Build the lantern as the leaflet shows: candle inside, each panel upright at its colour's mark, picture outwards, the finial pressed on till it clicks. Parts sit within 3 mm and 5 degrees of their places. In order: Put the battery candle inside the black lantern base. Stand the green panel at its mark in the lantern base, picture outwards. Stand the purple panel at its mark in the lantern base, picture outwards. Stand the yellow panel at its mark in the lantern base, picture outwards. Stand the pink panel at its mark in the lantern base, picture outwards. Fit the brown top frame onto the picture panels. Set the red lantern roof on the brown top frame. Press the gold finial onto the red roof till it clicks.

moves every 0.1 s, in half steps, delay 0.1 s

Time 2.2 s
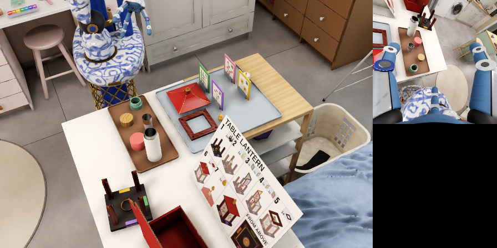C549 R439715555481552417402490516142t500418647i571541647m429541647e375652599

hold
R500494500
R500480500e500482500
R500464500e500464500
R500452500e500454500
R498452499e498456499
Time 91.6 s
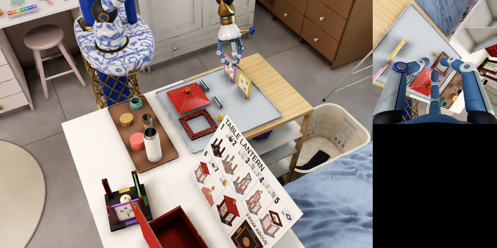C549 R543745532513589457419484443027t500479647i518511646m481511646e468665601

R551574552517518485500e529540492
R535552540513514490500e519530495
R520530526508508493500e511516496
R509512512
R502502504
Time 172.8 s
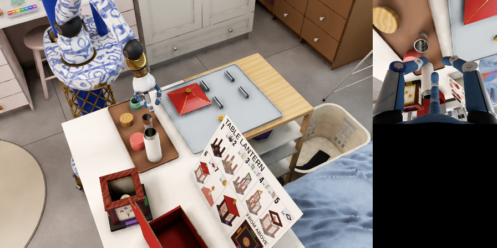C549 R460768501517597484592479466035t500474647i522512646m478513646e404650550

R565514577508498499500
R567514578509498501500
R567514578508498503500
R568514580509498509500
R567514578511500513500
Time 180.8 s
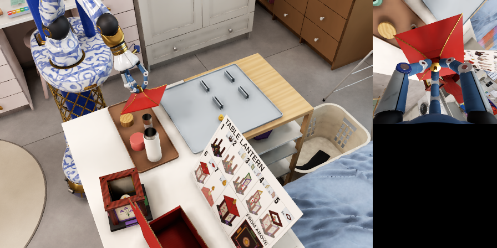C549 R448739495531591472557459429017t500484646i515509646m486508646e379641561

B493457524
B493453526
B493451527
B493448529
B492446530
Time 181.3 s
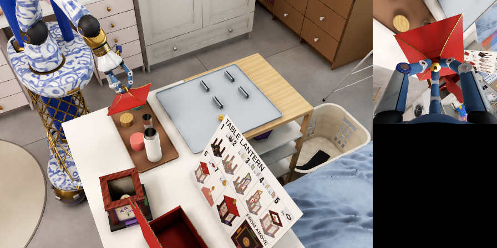C549 R434739495534591475564459435017t500484646i515509646m486508646e359641555

B492444531
B492442531
B492441532
B491441532
B491441533
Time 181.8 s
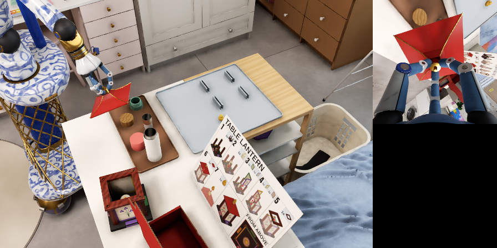C549 R416739494536591480571459443017t500484646i515509646m486508646e334641545

B491442532
B492442532
B492444531
B492442532
B489445527
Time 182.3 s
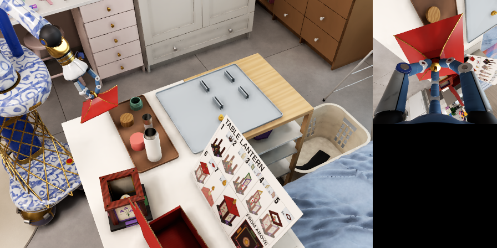C549 R404741492537592484578460452017t500484646i515509646m486508646e310640533

B490446530
B494452526
B496459522
B495463521
B495467519
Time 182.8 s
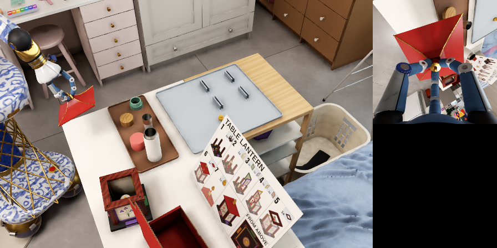C549 R383739487540591487581459459017t500484646i515509646m486508646e287640518

B496470517
Rt501527483i468478473m531480473 B496475514
B497479512
B497483509
B498488507
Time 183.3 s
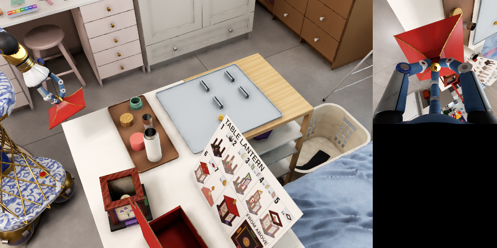C549 R375739484540591490583459464017t500484646i515509646m487508645e277640509

B499493504
hold
B504498500
B509495500
R496500495502500499500 B516492500
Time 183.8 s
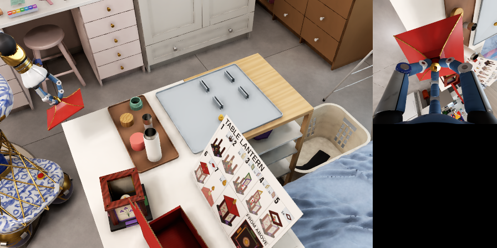C549 R375739483541591490584459464017t500484646i515509646m487508645e275640507

B521489500
B526486500
B530484500
B535482500
B538480500
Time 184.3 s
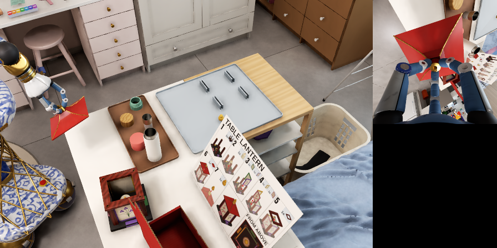C549 R382739469541591491584459464017t500484646i515509646m487508645e281640495

B541479500
B544477500
B545476500
B545476500
R496494532 B545478501
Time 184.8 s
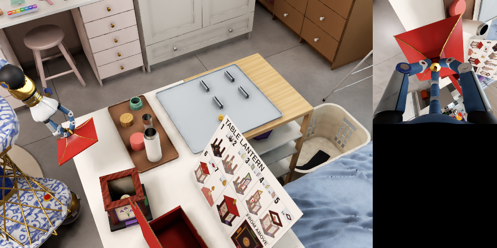C549 R394739445541591492584459464017t500484646i515509646m487508645e293639474

B545477500
B544477500
B542478500
B539480500
B535482500
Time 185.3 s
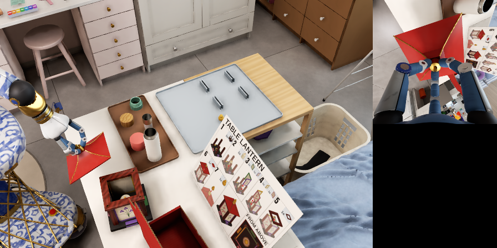C549 R407739424541591491584459464017t500484646i515509646m487508645e305639452

B531484501
B526486501
B521489500
B515492500
B510495500
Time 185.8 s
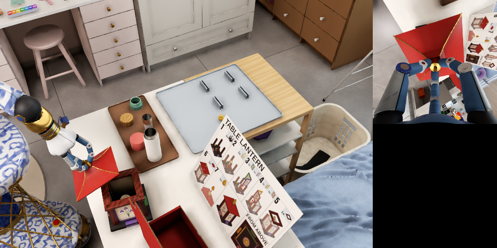C549 R415739410541591491584459464017t500484646i515509646m487508645e314639437

hold
Rt501528483m530479474
hold
hold
hold
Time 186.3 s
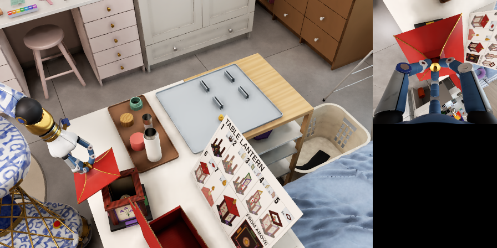C549 R416739408541591491584459464017t500484646i515509646m486508645e315639434

R510500503504502505500
R524500501510504513500
R541500500513506521500
R552500500515506526500
R558500500517508530500t501528483m530480474
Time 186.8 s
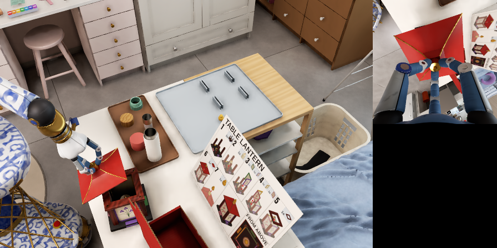C549 R422740408530595497587472459017t500484646i515509646m486508645e324642433

R561504497518508529500t501528483
R556518499515506526500t501528483
R547532498511504521500t501528483
R526538500507502512500t501528483
R507538501503502503500t501528483
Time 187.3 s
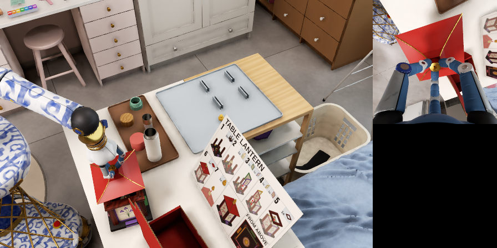C549 R437745407506599510588499452017t500484646i515509646m486508645e350656429

R496526502t501528483
R494514502t501528483
Rt501528483
Rt501528483
R495500504t501528483
